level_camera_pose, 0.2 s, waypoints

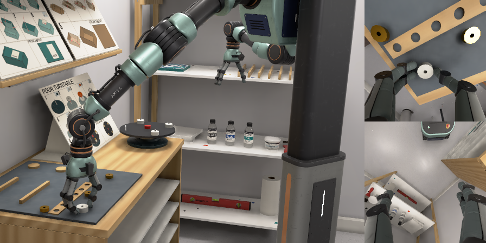R 236 368 2224, 0 100 0, -85 0 -52, 126, tips 0 -75 146, 12 74 147, -12 74 147. L -261 570 1260, 0 100 0, 69 0 72, 34, tips 0 25 146, 12 -25 147, -12 -27 147. Base. Camera 595, 1 25 97, 100 -3 0
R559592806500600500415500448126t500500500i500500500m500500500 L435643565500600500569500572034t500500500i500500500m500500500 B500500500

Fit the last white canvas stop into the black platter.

L435643565500600500569500572015t500495500i500505500m500505500
